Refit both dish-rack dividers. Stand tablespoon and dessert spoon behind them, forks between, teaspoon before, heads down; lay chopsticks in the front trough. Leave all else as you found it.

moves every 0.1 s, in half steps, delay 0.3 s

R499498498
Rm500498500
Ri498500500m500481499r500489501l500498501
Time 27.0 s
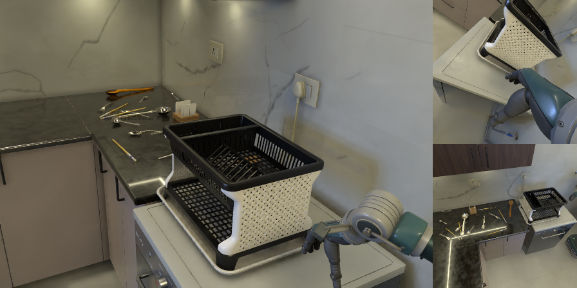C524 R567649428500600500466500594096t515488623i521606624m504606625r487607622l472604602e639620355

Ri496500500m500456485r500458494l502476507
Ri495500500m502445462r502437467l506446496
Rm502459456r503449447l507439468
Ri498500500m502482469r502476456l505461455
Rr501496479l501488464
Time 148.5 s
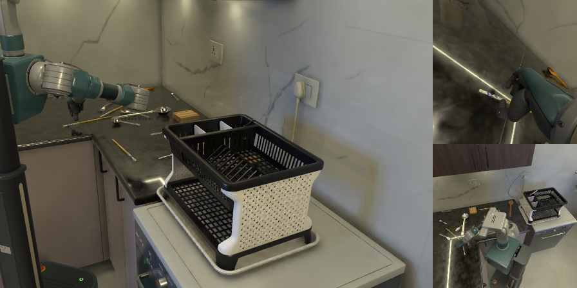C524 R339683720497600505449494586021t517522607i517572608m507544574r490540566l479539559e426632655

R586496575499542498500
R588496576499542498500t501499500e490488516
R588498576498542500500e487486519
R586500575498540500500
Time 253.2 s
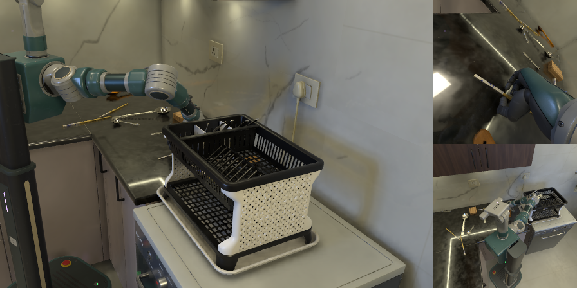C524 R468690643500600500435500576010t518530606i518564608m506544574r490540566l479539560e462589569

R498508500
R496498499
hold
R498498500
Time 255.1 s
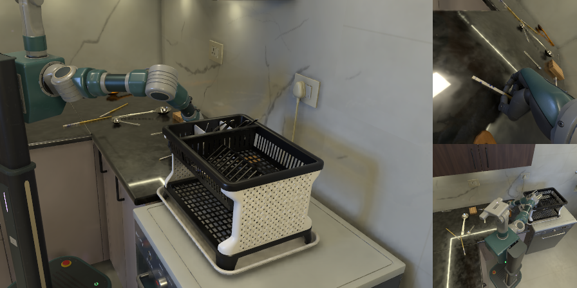C524 R468691643500600500436500577000t518536607i519555609m506544574r490540566l479539560e462590570

Rt501504499i501496499m500500497r500500497
R496496499m500500497r500500497l501500498
R496484499i501496498m500500497l500500498
R496468499t500505499i500495498m500500497r500500497l500500498
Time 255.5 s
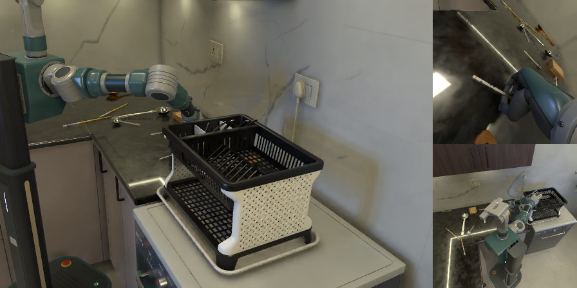C524 R468692643500600500436500577000t518536605i519554607m506544571r490540563l479540557e462590570

R499442498m500500497l500500498
R503420495t500505498m500500497r500501497l500500498
R521408483e479488452
R541406467500502500500i501495497m500500497r500501498l500501498e478496449
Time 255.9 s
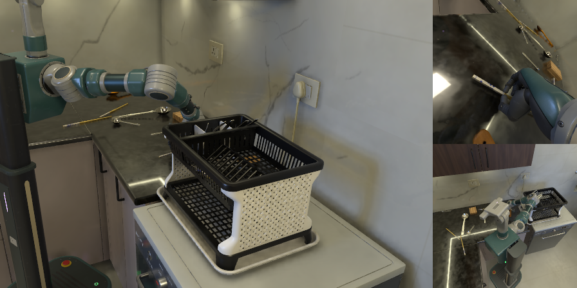C524 R468687642500600500436500577000t518536606i519554608m506544567r490540560l479540555e462589568

R554406456500504500500
R560404449498506500500
R559404445498508500500m500501499r499501499l500501499e481524460
R557404444498508500500e484516471
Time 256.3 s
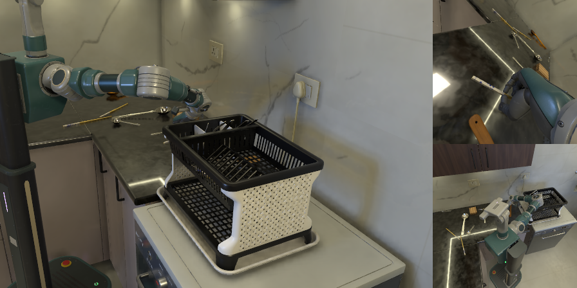C524 R475668638500600501437499577000t517536606i519554609m506544564r490541557l479540552e457587558

R553404443498510500500e490502483
R552402441498512500500e490478489
R548400438496514499500e489462493
R545400437496514499500e490458498
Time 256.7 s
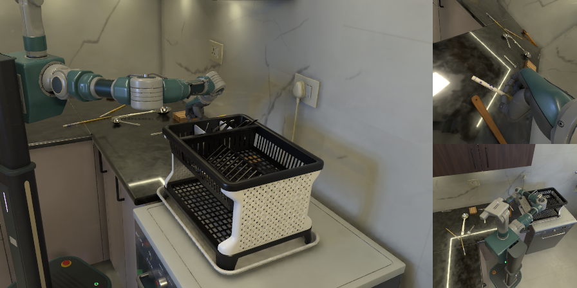C524 R488648627500600501441500581000t517536606i519554609m506545562r490542556l478541551e453592548

R543402436498516500500e490458500
R541404434499518498500e489458501
R541414426499522498500e489462501
R541422417498528500500
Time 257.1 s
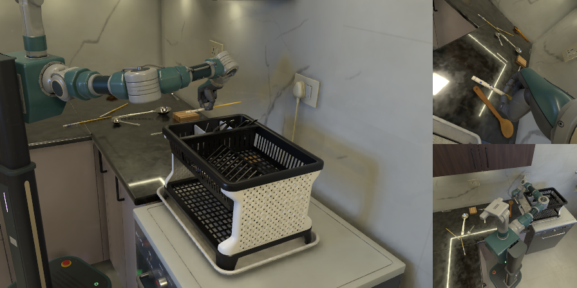C524 R500627614500600499450501587000t517536606i519554609m506545562r490542556l478541551e451586546

R540432407496534499500
R535442400496538499500
R527454391496544499500e483482484
R522462386496548499500
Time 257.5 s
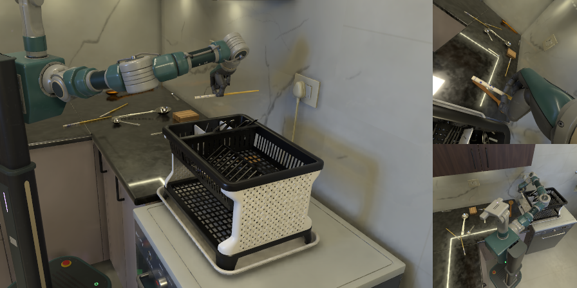C524 R510609598501600498467502594000t517536606i519554609m506545562r490542556l478541551e448578546

R513478382494552499500
R505494380494556500500e466500463
R497500380496560501500e457496456
R488502382496562501500e451492455
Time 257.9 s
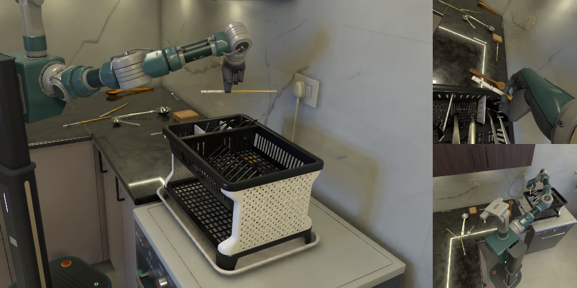C524 R517600574500600496500504600000t517536606i519554609m506545562r490542556l478541551e444574542

R482504388494560500500
R478506391493560502500
R474512397495560503500
R473528403497558503500
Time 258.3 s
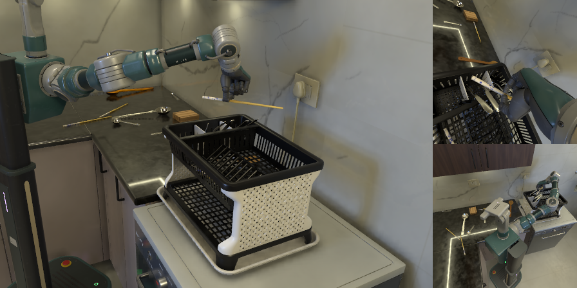C524 R517600548497600494543507590000t517536606i519554609m506545562r490542556l478541551e434573532

R475560420498548501500e450508467
R478588439498538501500
R481596460498526501500
R485590476498516501500
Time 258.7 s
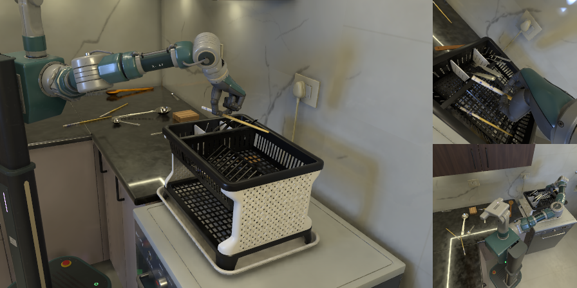C524 R512605526491599494577511563000t517536606i519554609m506545562r490542556l478541551e422572523

R488580489
R489572495
R490562500e498522493
R490554500e499518496
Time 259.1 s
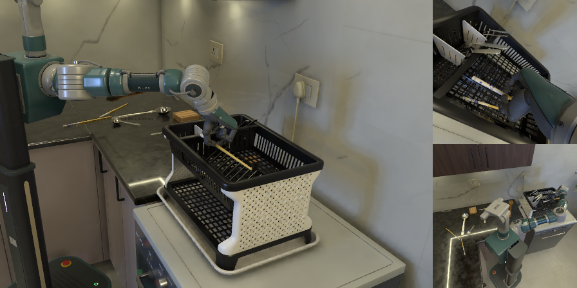C524 R508625517489599494586512549000t517536606i519554609m506545562r490542556l478541551e413577517

R492542500e505518497
R496530501t501503499i501496497r500501499e504516499
R497516503t500501500i500499499r500501500
R499502504500500500500t500499500i500501500r500499500
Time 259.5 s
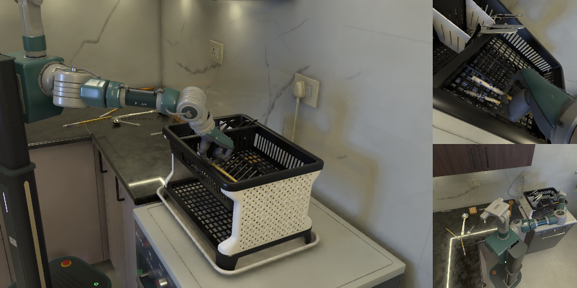C524 R506638516489599494586512549000t517536606i519554609m506545562r490542556l478541551e410581515

Rt500499500i500502500r500499500
Rt500497500
Rt500496500i499506500m500499505r500498502l500499501
Rt500499500m500499506r500499506l501498505
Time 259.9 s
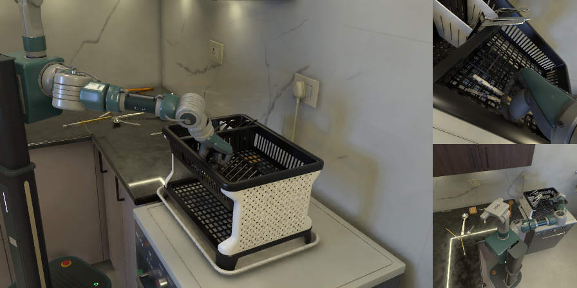C524 R506641516490599494586512549000t518536607i519554608m506545562r490542556l478542551e410583514

R497498503m500500506r500499505l500499504
Rm500500506l500499503
Rm500500502r500500502l500500502
R500498502m500500502r500500502
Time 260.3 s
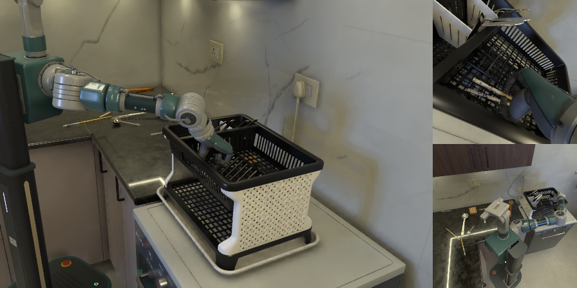C524 R506641516490599494586512549005t518533607i518560608m507544567r490540560l478540554e410583514

R500494502m500500502r500500502l501500502
R502476507r500500502
R506454510r500500502l500500502
R508438510m500500502r500500502l500500502
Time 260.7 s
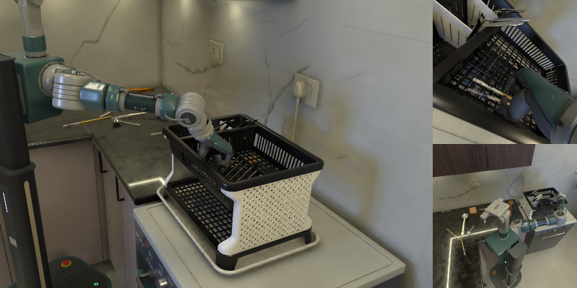C524 R506640516489599494586512549004t518534607i518561608m507544571r490540563l478540557e410583514

R508434510
R510432511
R510430509t500497500i500502499
R506422508t500496500i500503499e522470520
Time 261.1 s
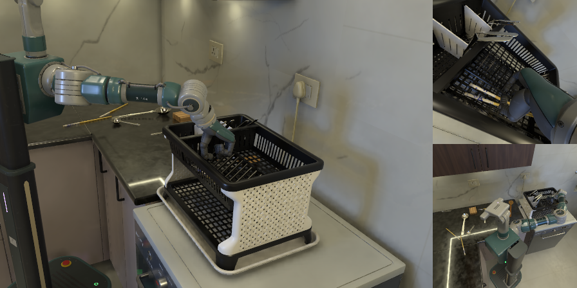C524 R508630517490599494586512549004t518534607i518561608m507544573r490540565l478539559e411580516

R500416506t500497500
R499420504
R499436504
R499466504
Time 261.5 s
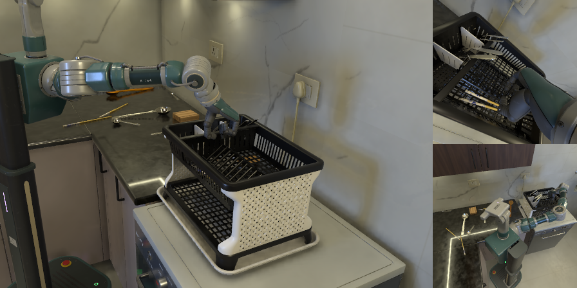C524 R510614518489599494586512549008t518531606i518563608m507544574r490540566l478539559e414574519

hold
R498500501
hold
hold
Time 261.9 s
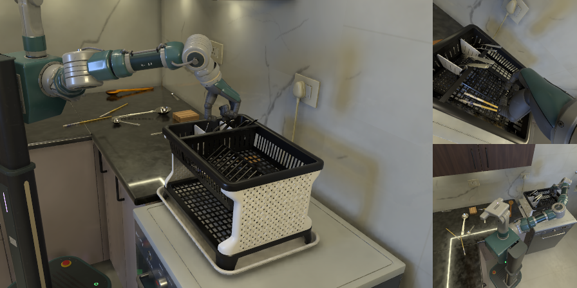C524 R510603518489599494586512549009t518530606i518564607m507544574r490540566l478539559e416570521

hold
R499498506
hold
R499500506
hold
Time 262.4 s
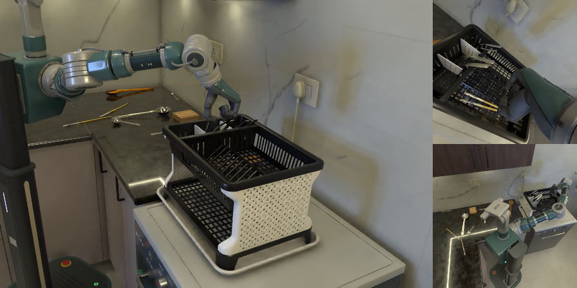C524 R509604518489599494586512549009t518530606i518564607m507544574r490540566l478539559e416570521

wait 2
B499501504
B496503517
B491505534
B486508551
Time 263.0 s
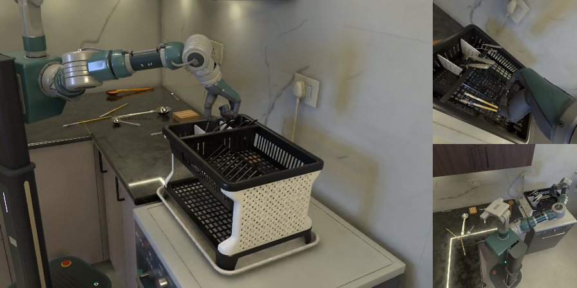C524 R510604519489599494586512549009t518530606i518564607m507544574r490540566l478539559e416570521

B483510561
B482510566
B482510565
B484509560
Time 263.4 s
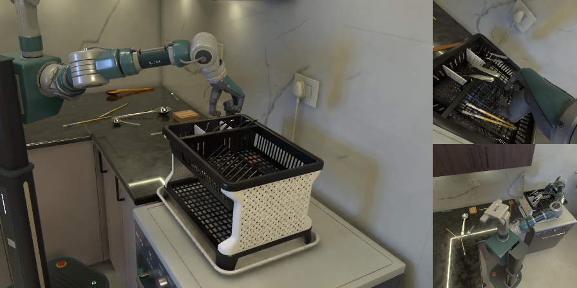C524 R513604533490599493582512556009t518530606i518564607m507544574r490540566l478539559e419570527

B487507549
B491505533
B496502515
hold
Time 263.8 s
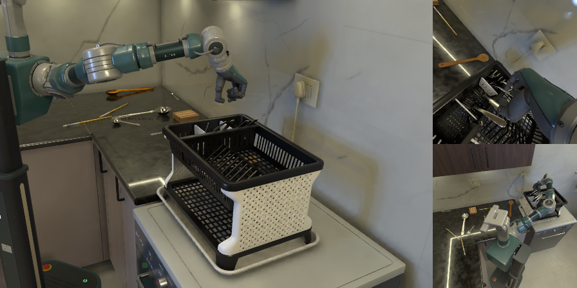C524 R515604564491599491569512571009t518530606i518564607m507544574r490540566l478539559e425570540

hold
hold
hold
hold
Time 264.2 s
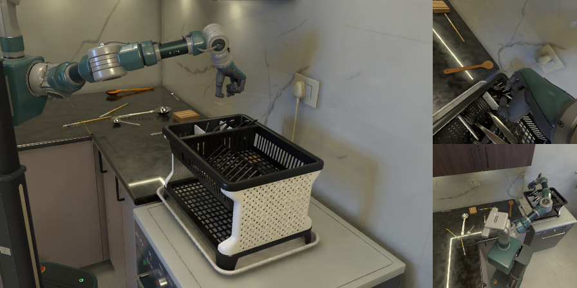C524 R515604573492599491565512575009t518530606i518564607m507544574r490540566l478539559e426570544

hold
hold
R494514525500502500500
R491528551500504500500
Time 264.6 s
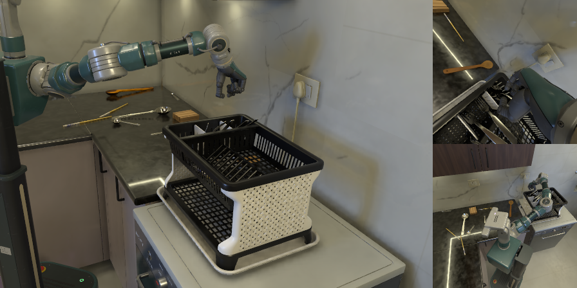C524 R515604573492599491565512575009t518530606i518564607m507544574r490540566l478539559e426570544

R487542577500506498500
R484552597500508498500
R482556607502508499500e509496513
R483558609502508499500e516492520
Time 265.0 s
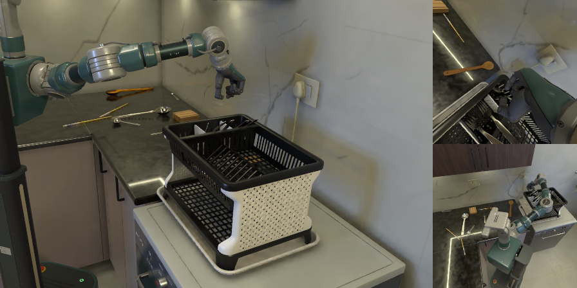C524 R515607578492599491566512574009t518530606i518564607m507544574r490540566l478539559e426570544

R481558609502508499500e522494526
R481558609503508497500
R482558607503508497500
R482558607502508499500
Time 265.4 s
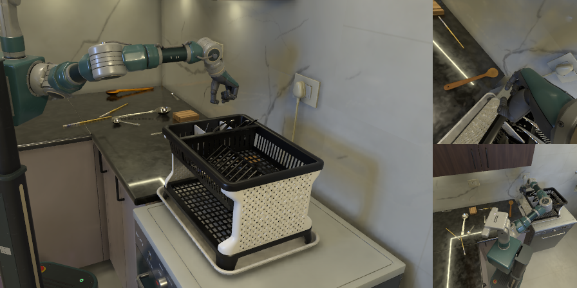C524 R511619600493599492570511570009t518530606i518564607m507544574r490540566l478539559e427568545

R481558609502510499500
R481558609502510499500
R480558606503508497500
R480558606503508497500e545526567
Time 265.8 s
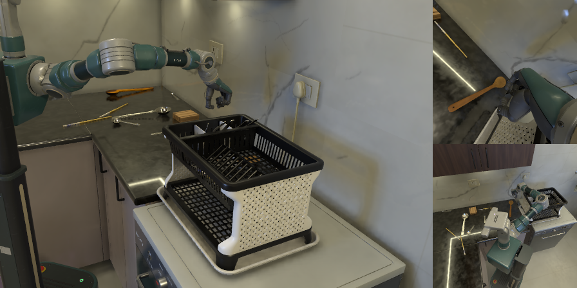C524 R508631623494600494575509566009t518530606i518564607m507544574r490540566l478539559e433567553

R480556606502508499500
R480556604502508499500
R482552597503508497500
R484548589501508496500
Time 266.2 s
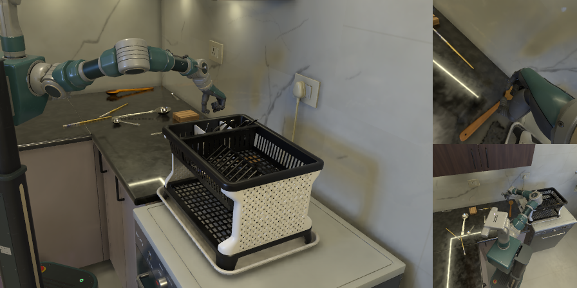C524 R504644646495600496579507561009t518530606i518564607m507544574r490540566l478539559e442570567

R486544581501508496500
R488542573502508499500e514690553
R488540571502506499500e497654569
R484540589503504497500e490616590
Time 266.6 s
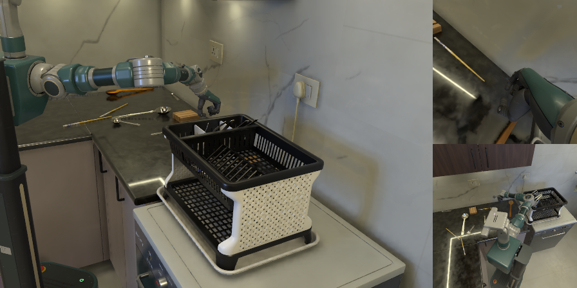C524 R500656667496600497582505557009t518530606i518564607m507544574r490540566l478539559e451589579

R480554598501508496500e482600605
R480556606501508496500
R481556609503508497500
R482554605503508497500
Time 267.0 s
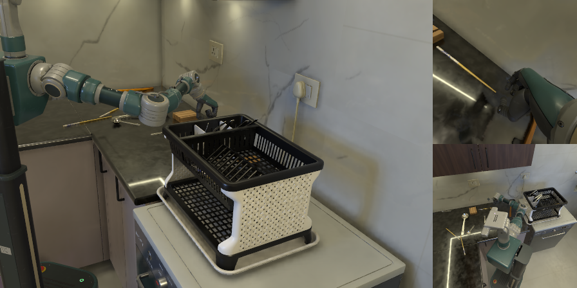C524 R498666684496600498585504552009t518530606i518564607m507544574r490540566l478539559e452623593

R481554600501508494500
R485546585501506494500
R488534563503504497500
R493518535502504499500
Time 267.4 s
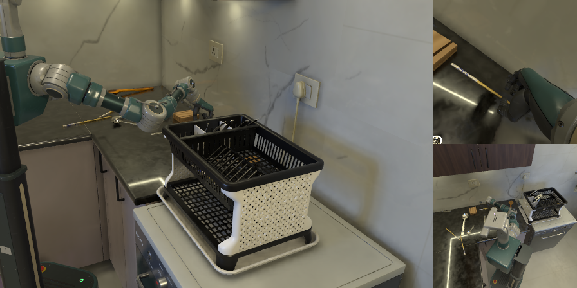C524 R494678707498600499588503547009t518530606i518564607m507544574r490540566l478539559e445637617

hold
R499498498500500498500
hold
hold
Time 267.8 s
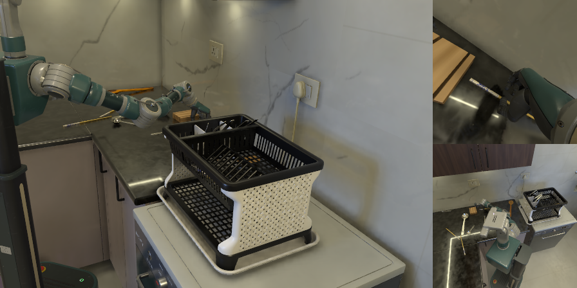C524 R491686722499600500590501543009t518530606i518564607m507544574r490540566l478539559e438640633

hold
hold
hold
R499498496
R500496494
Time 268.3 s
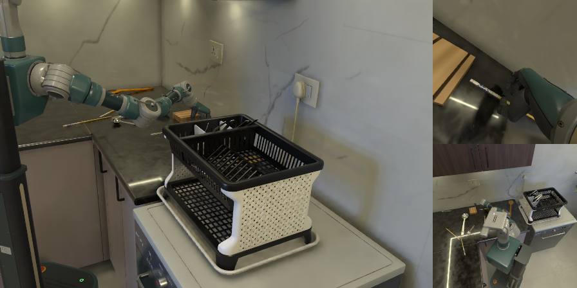C524 R491687722500600500590500543009t518530606i518564607m507544574r490540566l478539559e438640633

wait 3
R497500497
R493504496
R491506496
R493508494
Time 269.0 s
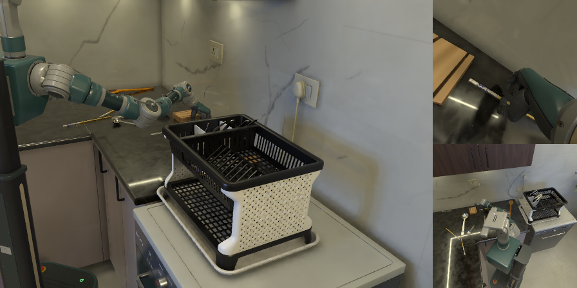C524 R492686721500600500590500543009t518530606i518564607m507544574r490540566l478539559e438640632

R493506494
R493506496
R493508496
R495510497
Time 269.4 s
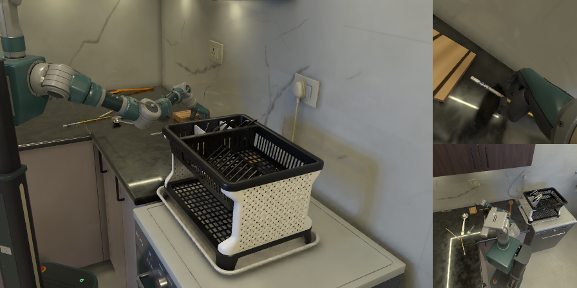C524 R491688721500600500590500543009t518530606i518564607m507544574r490540566l478539559e438641631

R496510499
R498510500
R498508500
R497508497
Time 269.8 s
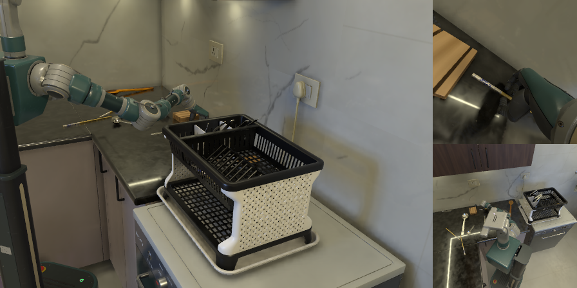C524 R490690720500600500590500543009t518530606i518564607m507544574r490540566l478539559e438642630

R497510497
R499498498
hold
hold
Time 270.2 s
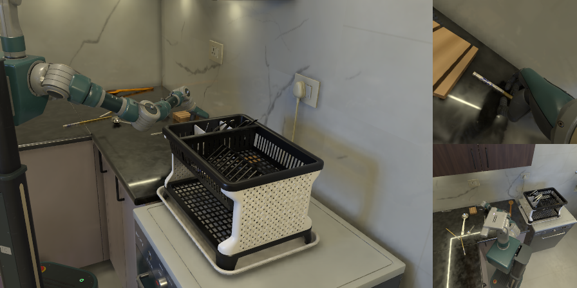C524 R490692720500600500590500543009t518530606i518564607m507544574r490540566l478539559e437642631

hold
hold
Rt500499500i500500501
R497496497t500505500i500496501
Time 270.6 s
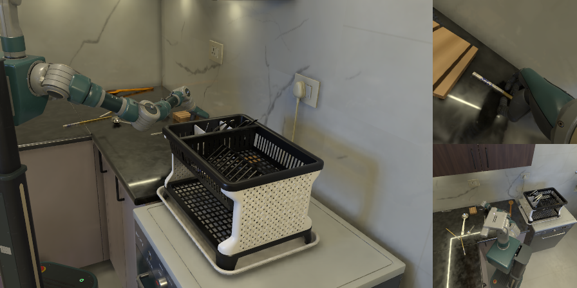C524 R490692720500600500590500543009t518530606i518564607m507544574r490540566l478539559e437642631

hold
R496496499502500500500t500504500i500495500
R496498499t500502500i501495500
Ri501495500
Rt500501500i501495500
Rt500502500i500495500
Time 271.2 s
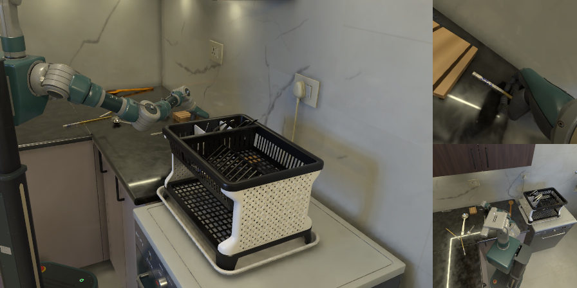C524 R490692720500600500590500543003t518534606i518560608m507544574r490540566l478539559e437642631

Rt500499499i500499499
Rt500501498i500498498m500500499r500500499l501500499
R499500498t501504497i501496497m500500497r500500497l501500497
Ri501497498
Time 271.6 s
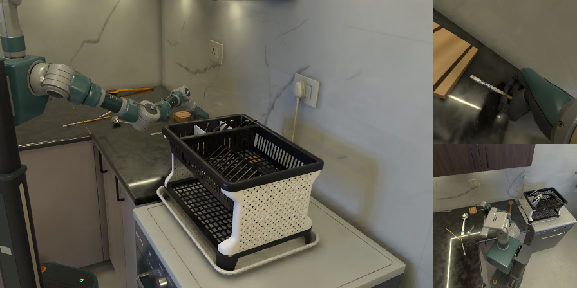C524 R490692720500600501590500543000t518535607i519555609m507544574r490540566l478539559e437642630

Ri501496498m500500497r500500497
Rt500504499m500500497r500500497l501500498
Rm500500497l501500498
R496492499m500500497r500500497l500500498
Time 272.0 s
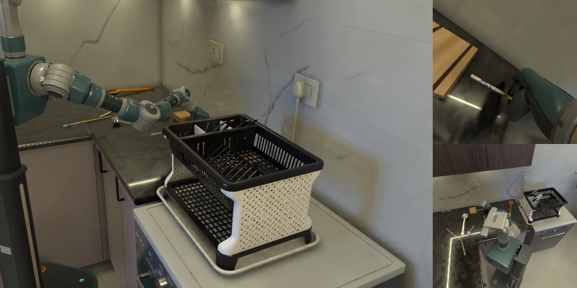C524 R490692720500600500590500543000t518536605i519554607m507544572r490540563l479539557e437642630

R496478499m500500497r500501497l500500498
R499456498
R501430494i500495498m500500497r500501498l500501498
R514418479500498500500
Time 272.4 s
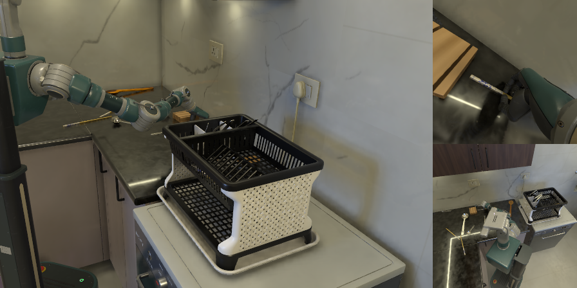C524 R490692720500600500590500543000t518536606i519554608m507544568r490540560l479540555e437642630

R536422453
R557432430m500501498r500501499l500501499
R566438417
R567442412500498500500
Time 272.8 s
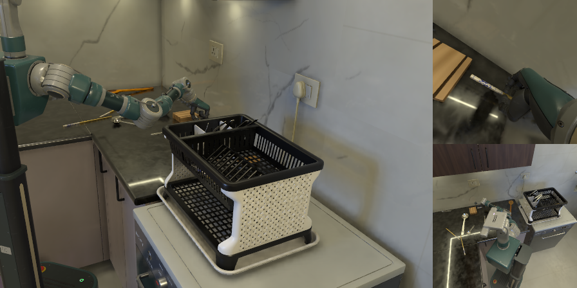C524 R491679719500600501590500544000t518536606i519554608m507544565r490541558l479540552e440638629

R566442409r499501499l500501499
R562440408
R558440407500498500500e522454444
R557440405e518454445
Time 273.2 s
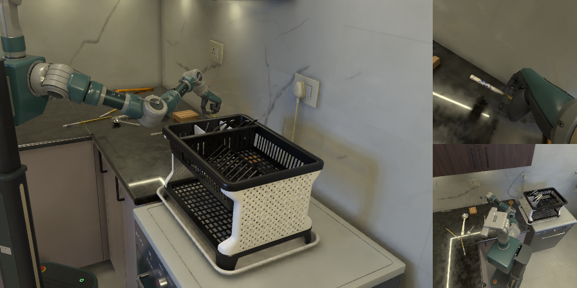C524 R506666702500600500590500545000t518536606i519554608m507545563r490542557l478541552e447632617

R553440402
R549438403
R545436402498498500500
R542438399
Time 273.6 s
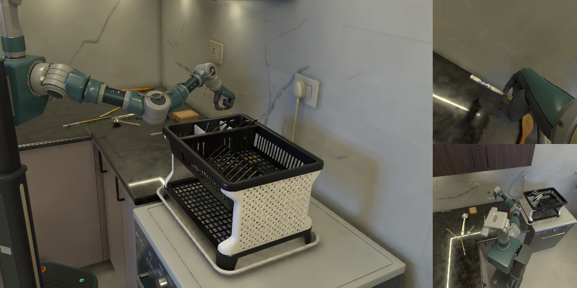C524 R520653683500600501589500546000t518536606i519554608m507545563r490542556l478542551e452623604

R536436396
R532436395500500498500
R527436393
R522436394500498500500e487412443
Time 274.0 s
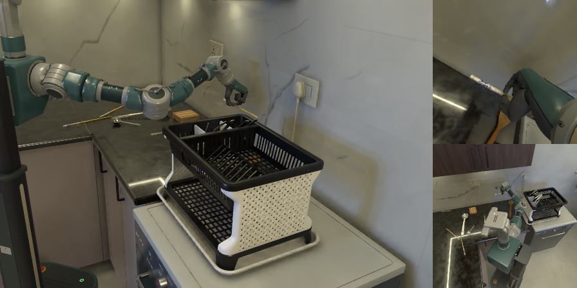C524 R531640662499600500588501547000t518536606i519554608m507545563r490542556l478542551e453613593

R516434393
R511434391
R505434390
R500436391
